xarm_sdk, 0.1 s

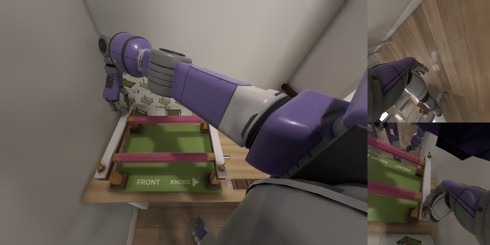R 615 -114 958, 9 -16 -98, -46 87 -18, 17, tips 15 31 124, 23 63 125, 6 63 125, -10 40 66. L -195 247 483, -65 -65 -40, 31 -70 64, 96, tips 15 12 123, 21 -106 124, 4 -106 125, -13 -107 122. Base. Head -40 50. Camera 139 -49 1327, 49 -42 -76, -64 -76 0
right.set_servo_cartesian([614.8, -114.0, 958.3, -169.5, 0.1, -151.9])
right.set_gripper_position(152)
right.move_thumb(15.1, 30.9, 124.0)
right.move_index(23.4, 62.9, 125.5)
right.move_middle(5.9, 63.2, 125.1)
right.move_ring(-10.0, 40.2, 66.2)
left.set_servo_cartesian([-195.4, 246.8, 483.0, 121.6, 41.0, -22.7])
left.set_gripper_position(850)
left.move_thumb(15.1, 12.1, 123.1)
left.move_index(21.1, -105.7, 124.2)
left.move_middle(4.0, -106.2, 125.3)
left.move_ring(-12.5, -106.9, 121.5)
base.move(0.0, 0.0, 0.0)
head.move(-40.1, 49.7)

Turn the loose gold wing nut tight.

right.set_servo_cartesian([614.9, -115.1, 955.7, -169.5, 0.0, -151.8])
right.move_thumb(14.9, 30.9, 123.9)
right.move_index(23.4, 62.4, 125.4)
right.move_middle(5.9, 63.3, 125.1)
left.set_servo_cartesian([-195.5, 246.5, 483.2, 121.6, 41.0, -22.8])
base.move(0.0, -0.1, 0.0)
